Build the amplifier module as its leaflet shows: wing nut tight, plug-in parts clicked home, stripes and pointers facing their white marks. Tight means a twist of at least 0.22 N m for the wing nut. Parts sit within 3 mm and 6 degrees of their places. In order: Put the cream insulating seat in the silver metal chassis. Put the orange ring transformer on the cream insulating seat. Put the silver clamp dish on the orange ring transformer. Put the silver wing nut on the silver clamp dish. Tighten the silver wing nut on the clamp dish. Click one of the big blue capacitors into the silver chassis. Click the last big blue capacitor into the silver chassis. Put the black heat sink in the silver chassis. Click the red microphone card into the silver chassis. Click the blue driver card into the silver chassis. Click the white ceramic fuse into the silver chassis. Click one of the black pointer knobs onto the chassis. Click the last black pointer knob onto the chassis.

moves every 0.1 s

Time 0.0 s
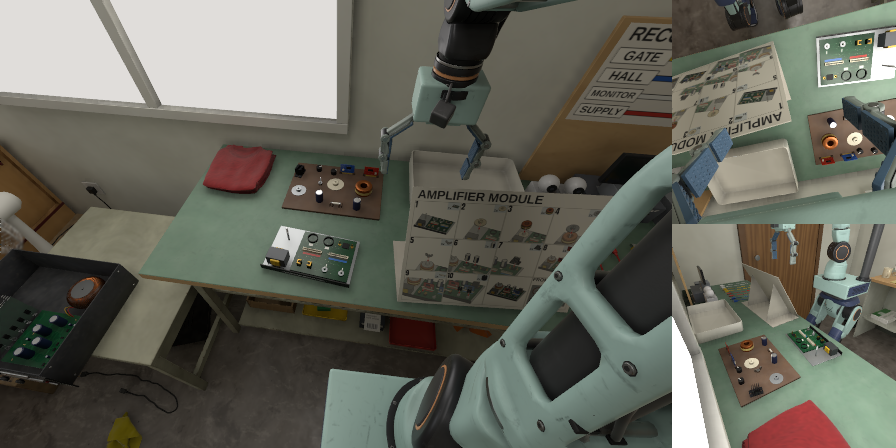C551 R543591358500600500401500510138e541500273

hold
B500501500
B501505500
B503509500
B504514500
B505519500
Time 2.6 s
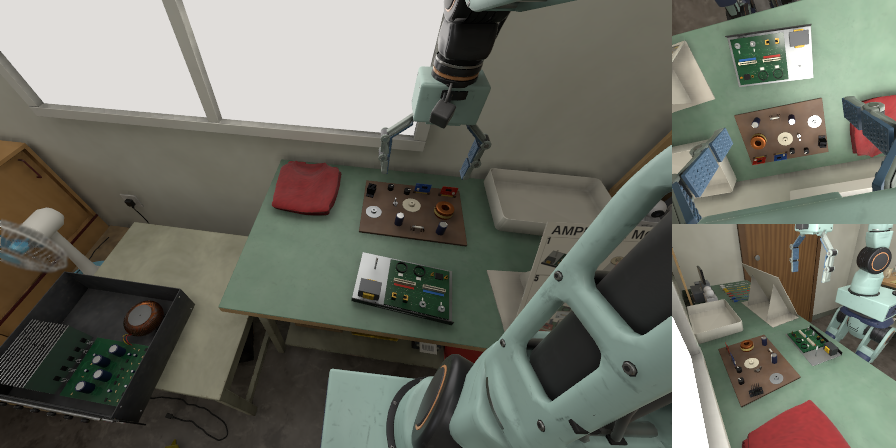C551 R543591358500600500401500510138e542500273

hold
hold
hold
R500501501500500500460
R502504504500500500460
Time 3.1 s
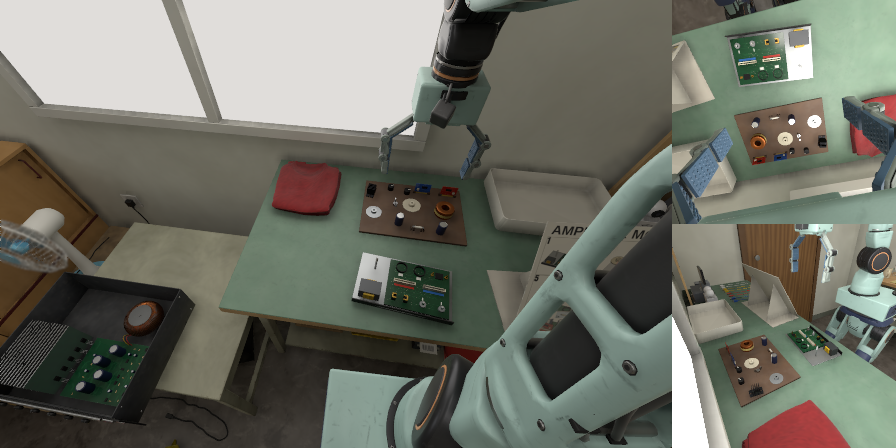C550 R543591359500600500401500510138e542500274

R503508510500500500460
R506514517
R508521524500501500500
R511529532500501500460
R513536537501501500460
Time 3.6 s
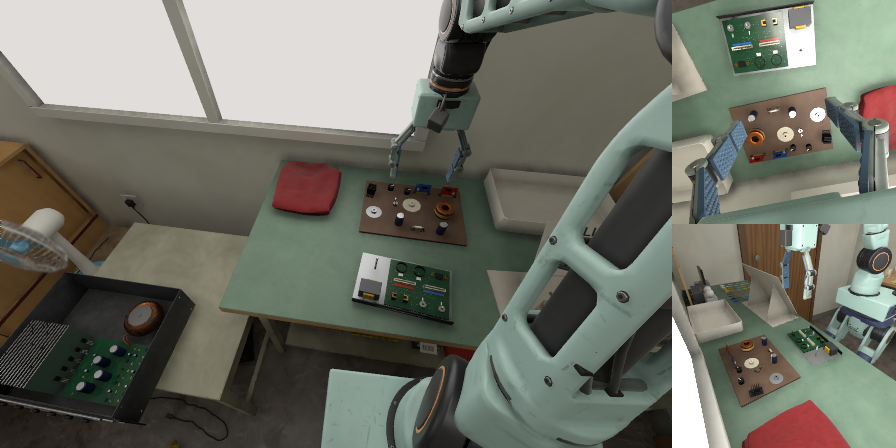C550 R547602371500600499401501511099e549504286

R514542541501501500460
R515545541501501500460
R515547541501501500460
R514548539502501500472
R513550537
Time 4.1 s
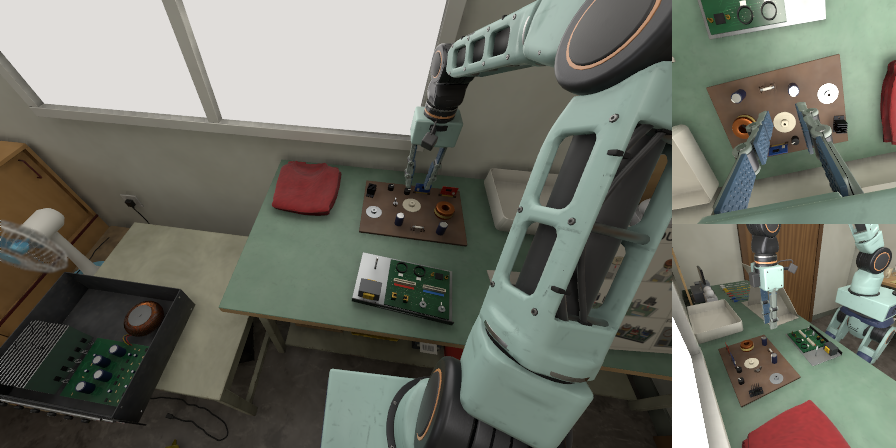C551 R555627393500600499401500513035e558519312

R512551536501501500500
R511550533
R511548530e508539530
R509540524502501499500e507534523
R506533518e504527517
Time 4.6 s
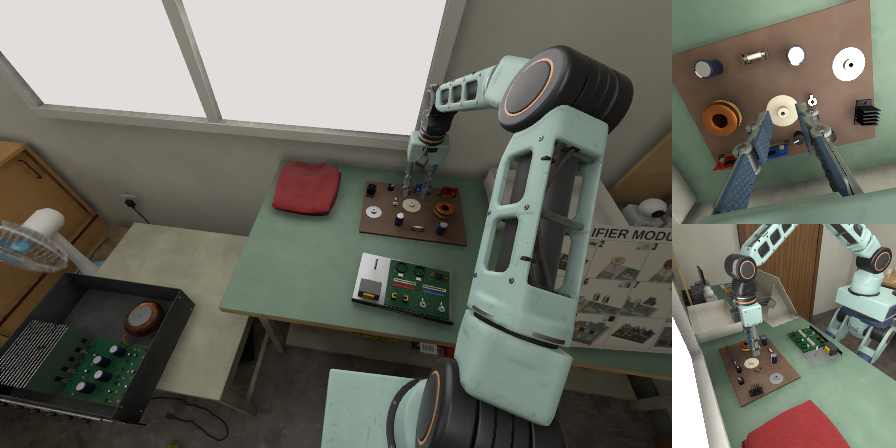C551 R561652408500600499401500515035e562541330

R504524512e501519511
R503514508
R502506503
R500502501
hold
hold
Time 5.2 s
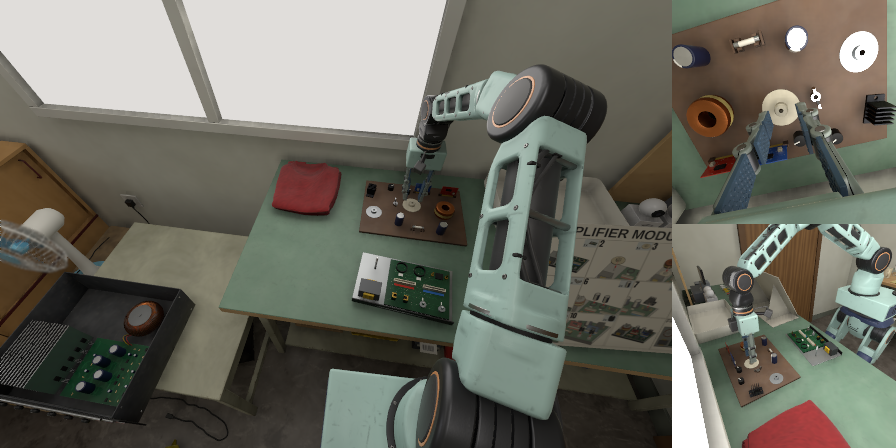C551 R562658411500600500401500515035e563547334

R502503500
R503507499500501500500
R503512499
R501513500
R500512500
